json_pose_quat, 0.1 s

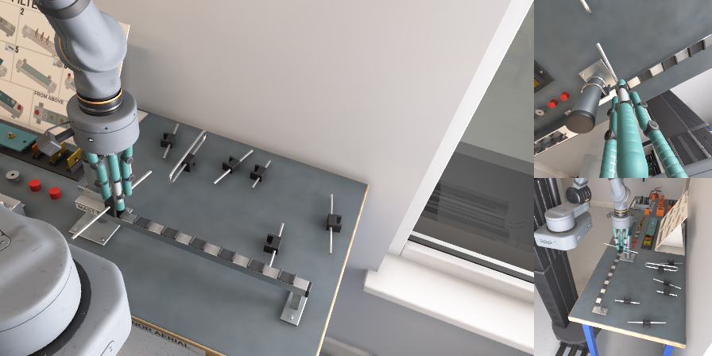R 351 91 973, 1 0 -100, 23 -97 0, 27. Base. Camera -102 -303 1586, 70 19 -69, 37 -92 11
{"arm": {"position": [0.351, 0.091, 0.973], "rotation": [0.002, 0.993, 0.115, 0.003], "gripper": 0.027}, "base": [0.000, 0.000, 0.000]}

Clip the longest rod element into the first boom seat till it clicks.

{"arm": {"position": [0.351, 0.091, 0.978], "rotation": [0.002, 0.994, 0.113, 0.002], "gripper": 0.000}}
